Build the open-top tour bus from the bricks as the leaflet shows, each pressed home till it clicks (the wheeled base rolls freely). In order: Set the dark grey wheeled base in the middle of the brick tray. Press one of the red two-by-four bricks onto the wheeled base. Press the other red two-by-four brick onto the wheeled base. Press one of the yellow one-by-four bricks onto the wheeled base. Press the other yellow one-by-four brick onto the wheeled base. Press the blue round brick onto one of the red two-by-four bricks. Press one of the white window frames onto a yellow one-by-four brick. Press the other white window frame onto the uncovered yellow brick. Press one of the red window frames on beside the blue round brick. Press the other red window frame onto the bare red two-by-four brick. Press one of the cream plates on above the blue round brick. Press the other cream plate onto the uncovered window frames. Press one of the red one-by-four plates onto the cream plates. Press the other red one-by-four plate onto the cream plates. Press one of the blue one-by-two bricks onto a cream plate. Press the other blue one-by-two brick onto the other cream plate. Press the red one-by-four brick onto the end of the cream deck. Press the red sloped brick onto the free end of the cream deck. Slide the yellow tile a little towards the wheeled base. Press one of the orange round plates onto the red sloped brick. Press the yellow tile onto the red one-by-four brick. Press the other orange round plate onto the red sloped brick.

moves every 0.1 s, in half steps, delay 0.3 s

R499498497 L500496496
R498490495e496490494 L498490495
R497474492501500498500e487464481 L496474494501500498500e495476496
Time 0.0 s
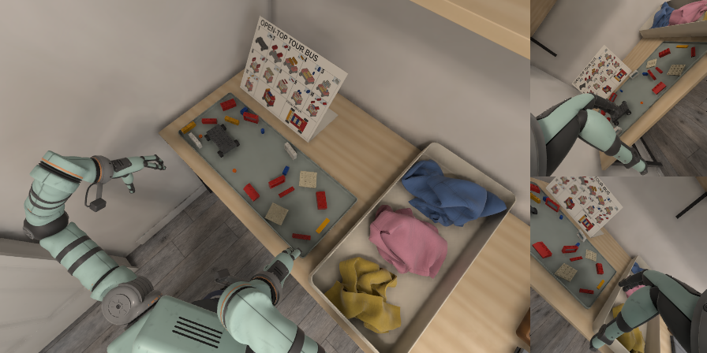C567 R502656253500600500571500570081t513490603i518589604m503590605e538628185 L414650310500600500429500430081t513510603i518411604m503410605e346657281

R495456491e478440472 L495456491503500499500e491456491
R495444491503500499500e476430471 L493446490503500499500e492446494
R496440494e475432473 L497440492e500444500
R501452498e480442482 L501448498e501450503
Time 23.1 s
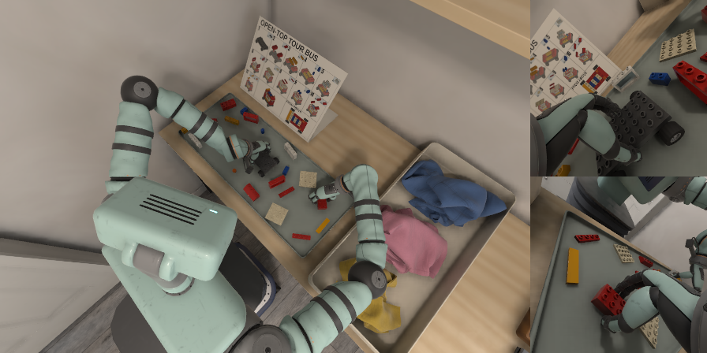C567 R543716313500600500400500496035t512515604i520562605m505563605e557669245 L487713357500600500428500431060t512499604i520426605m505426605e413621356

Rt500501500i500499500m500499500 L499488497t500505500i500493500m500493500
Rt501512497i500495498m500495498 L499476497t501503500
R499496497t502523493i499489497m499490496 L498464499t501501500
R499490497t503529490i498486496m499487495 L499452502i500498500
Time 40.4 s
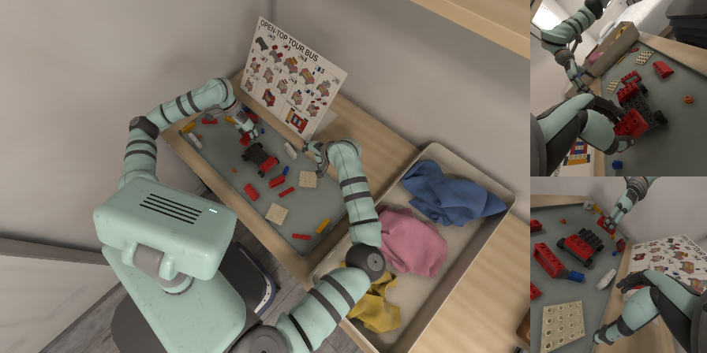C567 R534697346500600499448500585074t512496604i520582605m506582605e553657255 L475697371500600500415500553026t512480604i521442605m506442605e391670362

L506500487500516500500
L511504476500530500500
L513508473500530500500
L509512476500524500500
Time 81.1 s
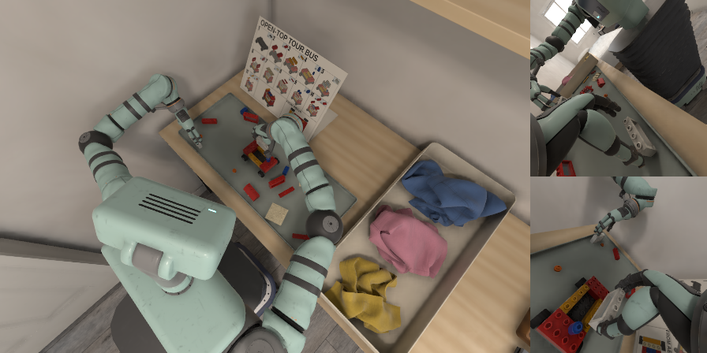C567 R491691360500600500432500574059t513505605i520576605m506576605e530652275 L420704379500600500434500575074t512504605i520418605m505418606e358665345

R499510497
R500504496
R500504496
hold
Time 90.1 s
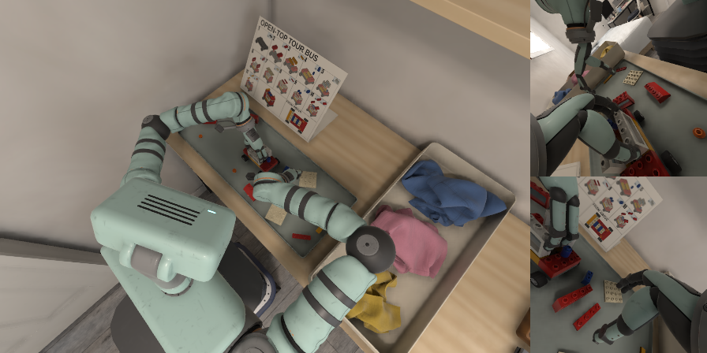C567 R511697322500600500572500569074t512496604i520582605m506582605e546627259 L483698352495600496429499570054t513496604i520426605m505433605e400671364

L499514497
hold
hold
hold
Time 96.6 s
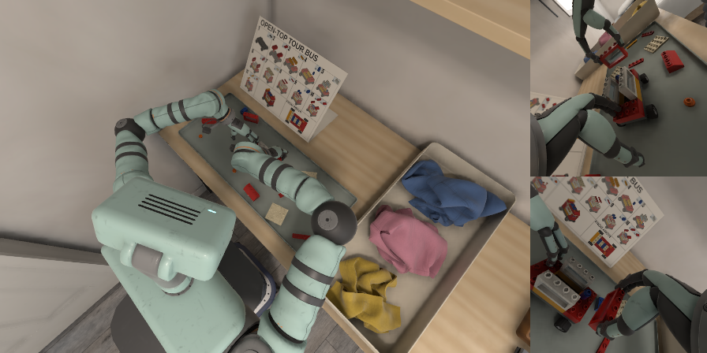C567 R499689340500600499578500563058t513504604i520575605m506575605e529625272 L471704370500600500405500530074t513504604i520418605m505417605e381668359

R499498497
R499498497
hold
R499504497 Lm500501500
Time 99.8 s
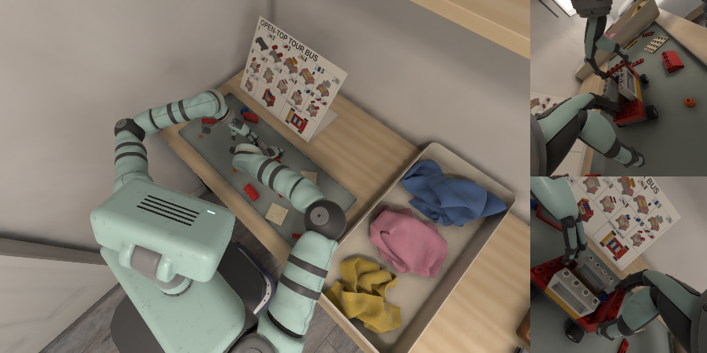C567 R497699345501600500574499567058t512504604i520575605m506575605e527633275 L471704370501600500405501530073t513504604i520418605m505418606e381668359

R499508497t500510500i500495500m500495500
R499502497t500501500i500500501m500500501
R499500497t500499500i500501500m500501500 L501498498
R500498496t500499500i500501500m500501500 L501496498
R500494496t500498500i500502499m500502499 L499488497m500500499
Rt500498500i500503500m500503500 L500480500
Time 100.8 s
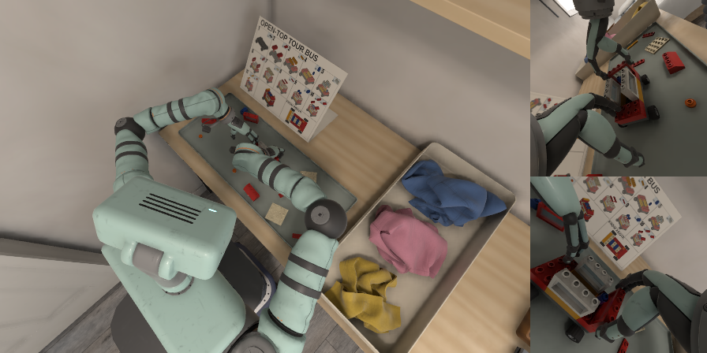C567 R497699345500600499574500567064t512501604i520577605m506577605e527633275 L472703370500600500405500530073t513504604i520418605m506418605e381667359

R502468492500494500500 L510498578
R500458480500484500500 L510500578502502501500
R502464461500474500500 L510504578503502499500
R505476445500468500500 L510510573503502499500
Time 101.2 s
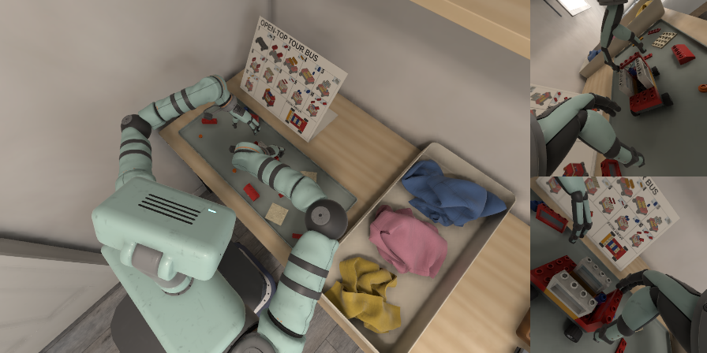C567 R497697344501600499574500567071t513497604i520581605m506581605e527632275 L473699383500600500405500532073t513504604i520418605m505417605e387667362

R507488437500464500500 L508518554502502501500
R507498437500462500500 L504522535502502501500
R505504436499462502500 L501514516
R505510436497464501500
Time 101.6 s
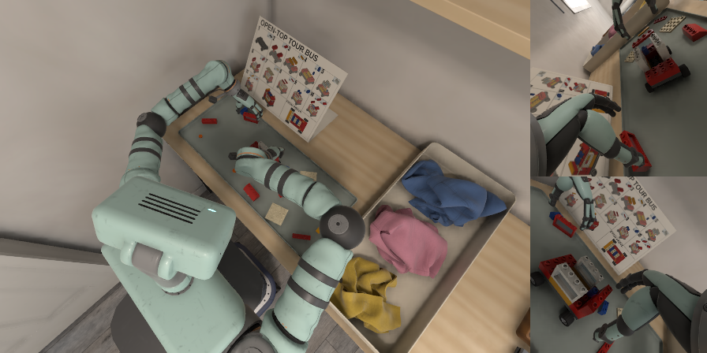C567 R498691339501600500564500577071t513497604i520581605m506581605e536627268 L475701398500600500406500533073t513504604i520418605m505417605e399669365

R504514438497464501500
R505518441499464502500
R506522443500464500500
R506526443500462500500
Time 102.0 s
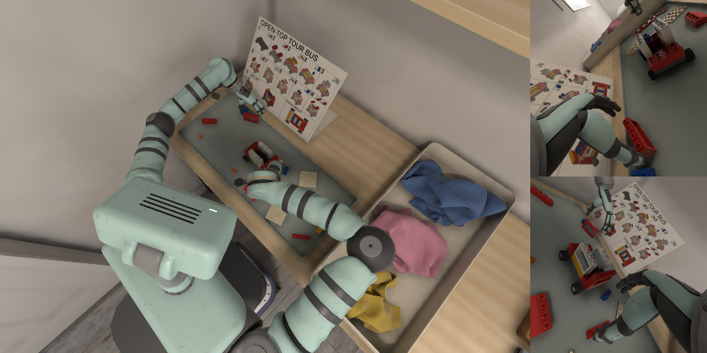C567 R499691324501600500536500593071t513497604i520581605m506581605e549629258 L477705405500600500406500534073t513504604i520418605m505417605e404670365

R505532447499462502500
R505538452497464501500 L499496497
R504544458498464499500
R503548466500464500500
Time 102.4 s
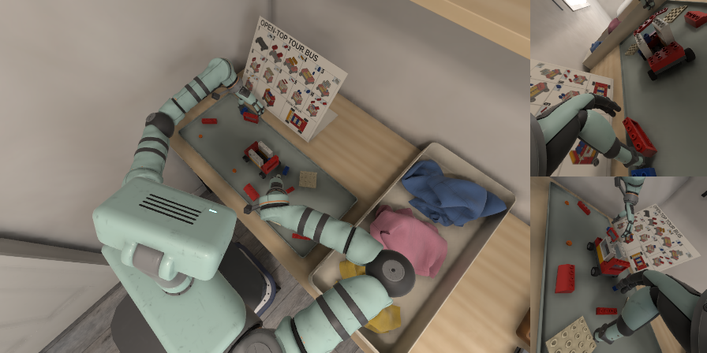C567 R501696312501600501509499600071t513497604i520581605m506581605e559636246 L476705405500600500406500534073t513504604i520418605m505417605e404670365

R502546477499468502500
R501538487499474502500
R501522494500486500500
hold
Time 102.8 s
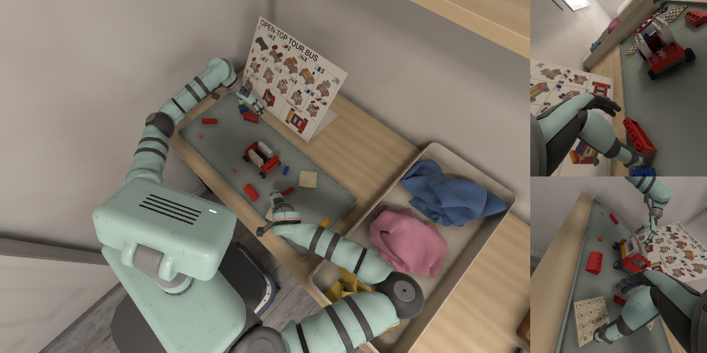C567 R501706303501600500481500598071t513497604i520581605m506581605e564646237 L476705405500600500406500534073t513504604i520418605m505417605e404670365

hold
hold
hold
L501512498
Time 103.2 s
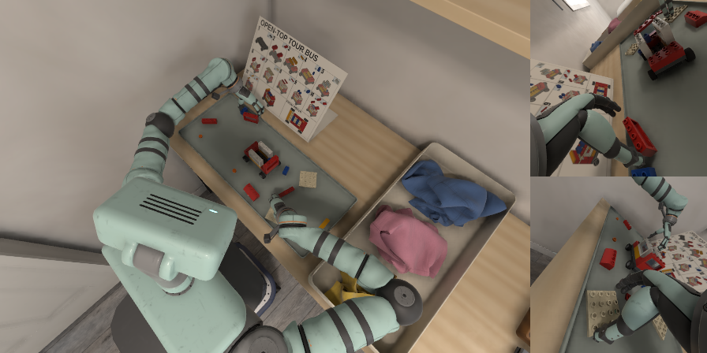C567 R502712302500600500469500595071t513497604i520581605m506581605e565650234 L476705405500600500406500534073t513504604i520418605m505417605e404670365

L501528498
L500528496
L500520496
L499508497
hold
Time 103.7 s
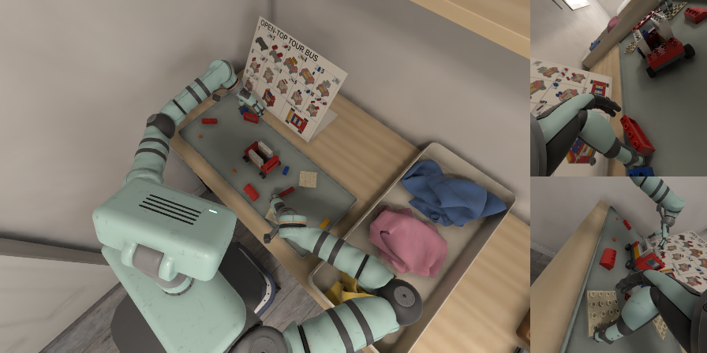C567 R502712302500600500469500595071t513497604i520581605m506581605e565650234 L477708405500600500406500534073t513504604i520418605m505417605e405671365

hold
hold
hold
L500496496
hold
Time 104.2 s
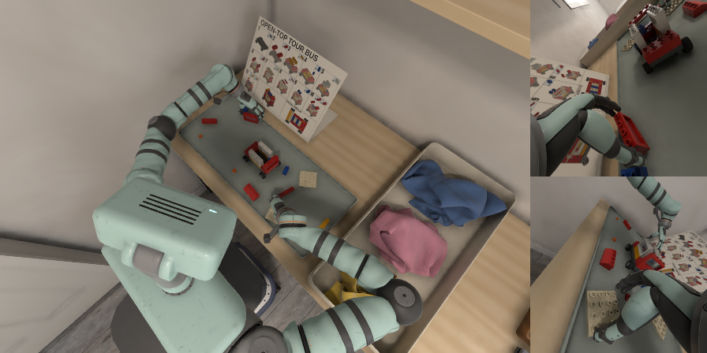C567 R502712302500600500469500595071t513497604i520581605m506581605e565650234 L476711405500600500406500534073t513504604i520418605m505417605e405673364

hold
R497474503500494500500 Lt500497500i500504500m500504500
R495452511500486500500 L500498496500502500500t500495500i500507500m500506500
R493438530500482500500 Lt500495500
R490434550500482500500 Lt500495500i500507500m500506500
R484440568500480500500 Lt500495500i500507500m500505500
R482450578500480500500 Lt500499500i500502500m500505500
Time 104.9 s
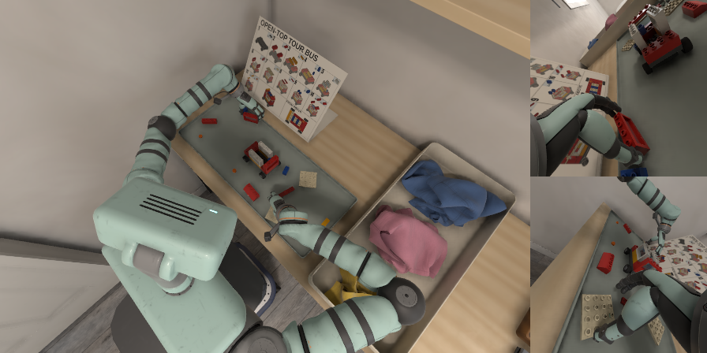C567 R501709302500600500466500594071t513497604i520581605m506581605e565645235 L477711405500600500406500534070t513502604i520420605m505419605e405673364

R482460582502480501500 Lt500496500i500502500m500501500
R482470582502480501500 Lt500488500i499505500m500503500
R483482576502478501500 L499492497t501481500i499509501m500506500
R485492566502480501500 L499484497500498500500t501479499i499510500m500508499
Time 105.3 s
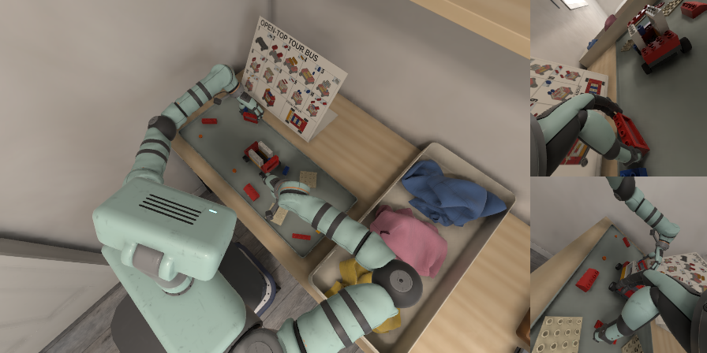C567 R499696315501600499452501588071t513497604i520581605m506581605e559636245 L476711405500600500406500535061t513499604i520426605m505425605e405673364

R489500548502482501500 L501472494500490500500i499512500m500510499
R493508530503486499500 L501460489500480500500
R497512512503492499500 L499450482500472500500
R499514502 L498446475500468500500
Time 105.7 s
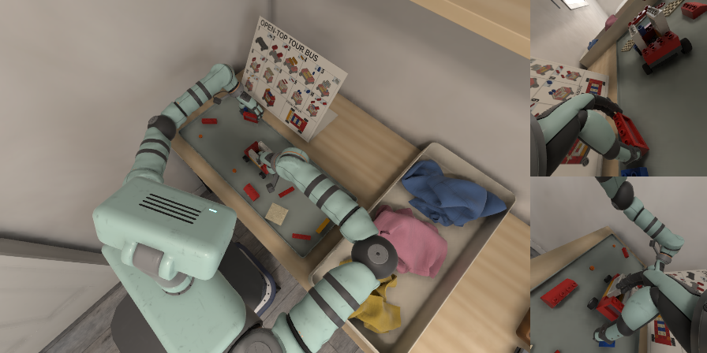C567 R495691335500600499437500578071t513497604i520581605m506581605e551639257 L476710405500600500406500535059t513497604i520426605m505426605e404672364

R501510498 L500450467500466500500
R500506496 L501456461500466500500
R500502496 L503460455501466498500
L503464451500466500500
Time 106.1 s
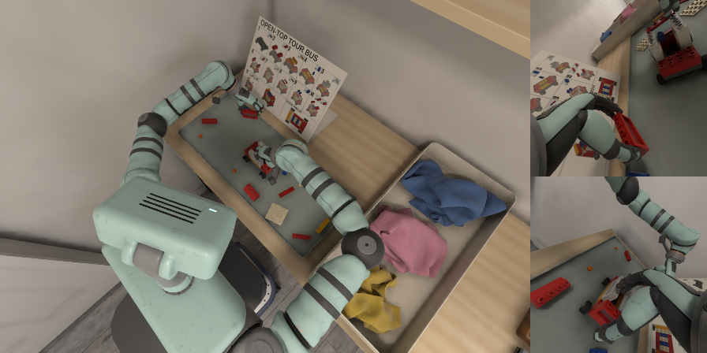C567 R494693340500600500432500573071t513497604i520581605m506581605e548643261 L477701402500600500401500516058t513497604i520426605m505426605e397668364

L502468448498466499500e478478496
Rm499500500 L502470448498466499500
L503474446498466499500
L504476444498468499500
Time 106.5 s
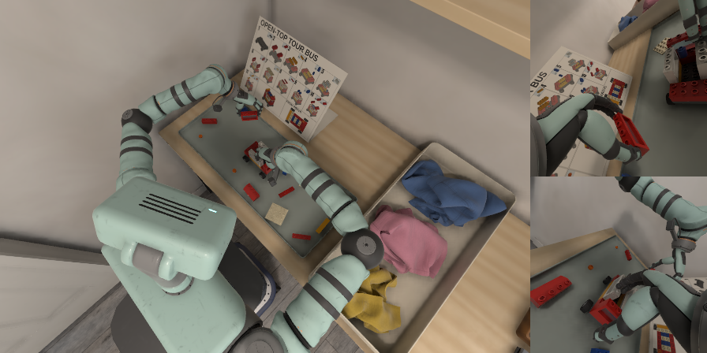C567 R494695339500600500432500573071t513497604i520581605m506581605e548644261 L477693394500600501400500492058t513497604i520426605m505426605e388661363

R499498497 L502480444500468500500
L503484442500466500500
L503488442498466499500
L504492444498466499500
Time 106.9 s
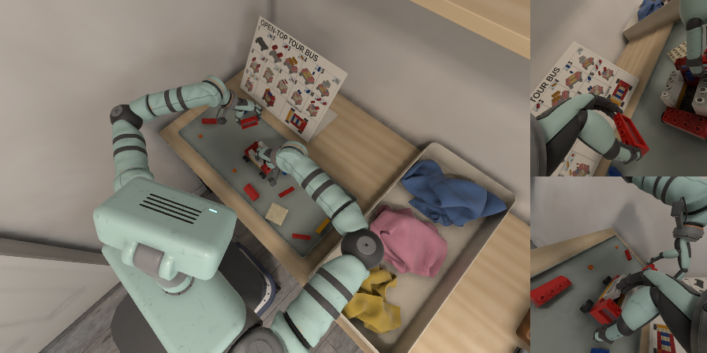C567 R494695339500600500432500573071t513497604i520581605m505581605e548644261 L477688383500600500406500467058t513497604i520426605m505426605e384655362

L502498453498470499500
L501504465498476499500
L500504480500486500500
hold
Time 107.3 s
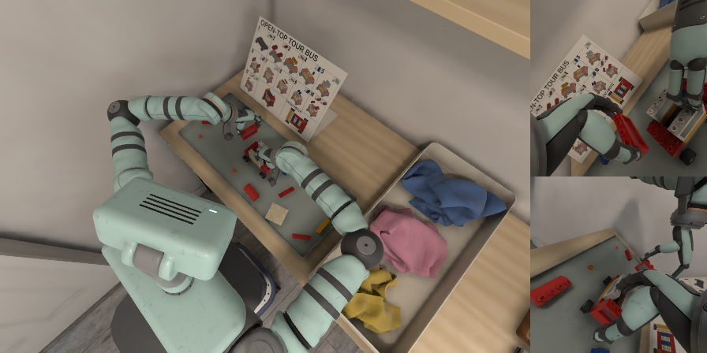C567 R494695339500600500432500573071t513497604i520581605m505581605e548644261 L478686371500600500417500444058t513497604i520426605m505426605e385651363

hold
hold
hold
L502516496
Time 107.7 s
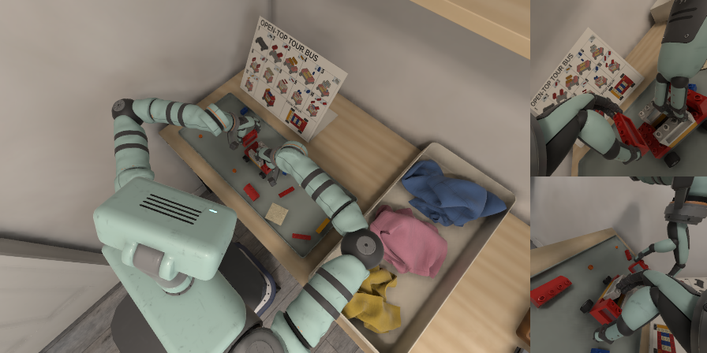C567 R494695340500600500432500573071t513497604i520581605m505581605e548644261 L478687365500600501426500432058t513497604i520426605m505426605e388651364

L502536496
L501542498
L500540500501498498500
L499526497
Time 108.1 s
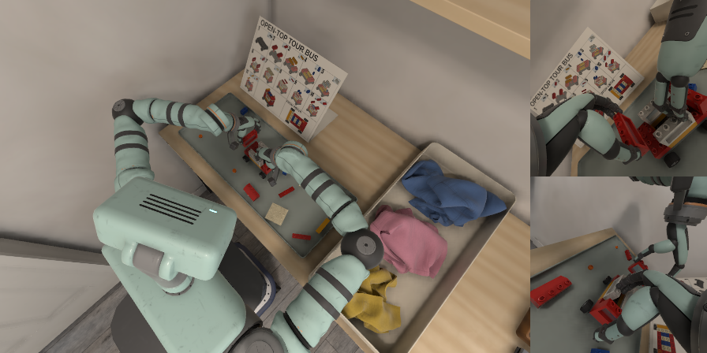C567 R494695339500600500432500573071t513497604i520581605m505581605e548644261 L478688365500600500426500433058t513497604i520426605m505426605e388652364

L500508496
L501502498
L501504498
L499502497
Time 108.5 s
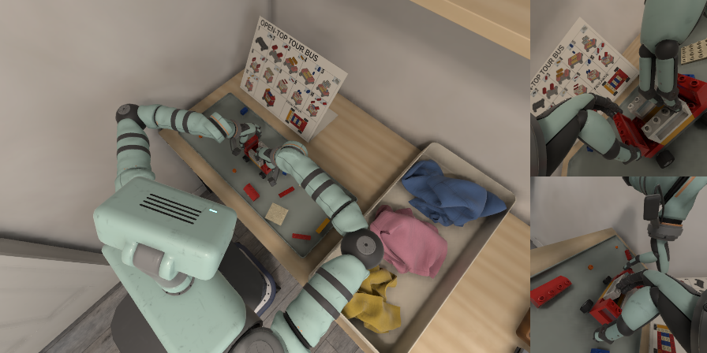C567 R494695340500600500432500573071t513497604i520581605m505581605e548644261 L478697365501600501427501432058t513497604i520426605m505426605e387657364

hold
Rm501500500
hold
hold
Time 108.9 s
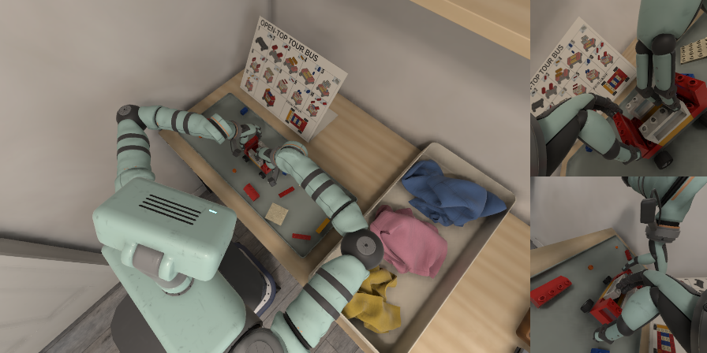C567 R494695339500600500432500573071t513497604i520581605m505581605e548644261 L479698365501600501427501432058t513497604i520426605m505426605e388657364

L499494497
Ri500499500 L499488497
Rm500499500 L499488497
hold
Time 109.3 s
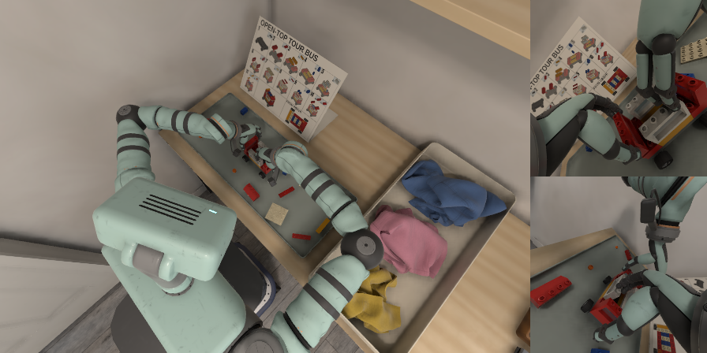C567 R494695339500600500432500573071t513497604i520581605m505581605e548644261 L479698365501600501427501432058t513497604i520427605m505426605e387657364

Rm500499501
hold
hold
hold
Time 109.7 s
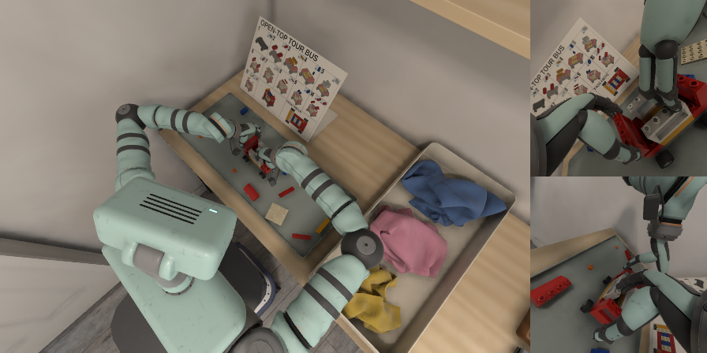C567 R494695340500600500432500573070t513497604i520580605m505581605e548644261 L478697365501600501427501432058t513497604i520427605m505426605e387656364

hold
L501500498
Rm500501500 L501502498498502499500
hold
L499498497
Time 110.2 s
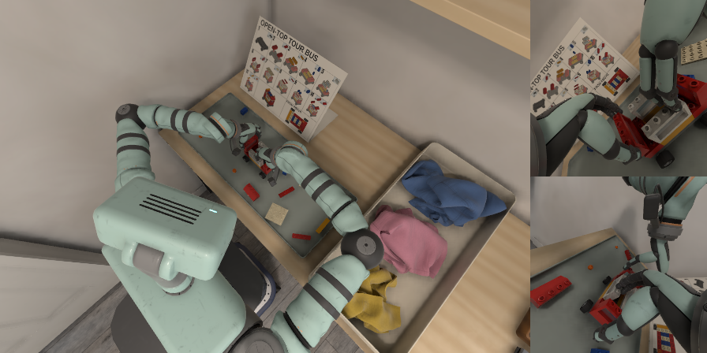C567 R494695340500600500432500573070t513497604i520580605m505580606e548644261 L478697365501600501427501432058t513497604i520427605m505426605e387656364

L499502497
L499504497
Rm501500499
hold
